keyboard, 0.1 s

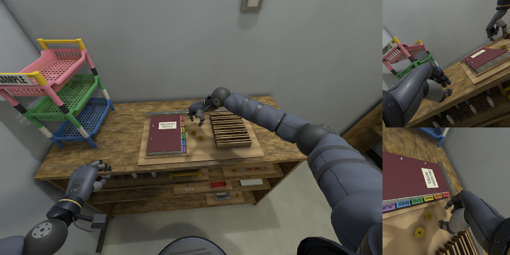R 23 546 521, 0 100 0, -73 0 68, 20, tips 15 23 124, 15 71 126, 6 43 74, -10 40 66, -21 39 60. L -292 511 241, 7 82 57, 7 56 -82, 8, tips 15 -35 124, 21 -58 126, 4 -58 125, -12 -59 122, -28 -61 109. Base. Head -8 48. Camera 613, 0 75 66, 100 0 0

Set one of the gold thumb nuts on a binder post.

R> a2 s3 e4 x1
